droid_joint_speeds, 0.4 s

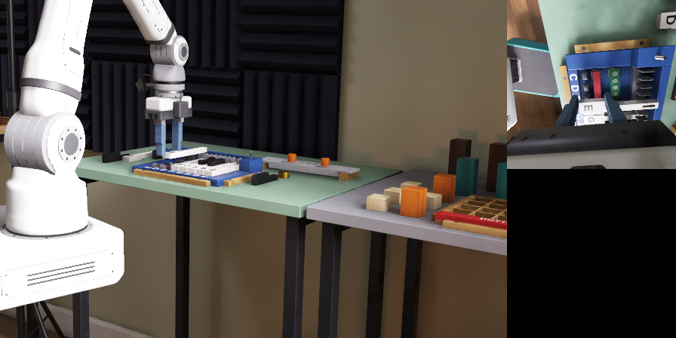R joints -22 12 122 0 47 -82, 439 155 837, -1 -1 -100, 97 25 -1, 44. Torso joints 337. Base. Camera -552 -1255 1119, 65 73 -18, 75 -66 3

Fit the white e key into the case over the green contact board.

[0.00, 0.08, 0.06, 0.00, -0.16, 0.02, 0.67, 0.000, 0.000, 0.000, 0.000]
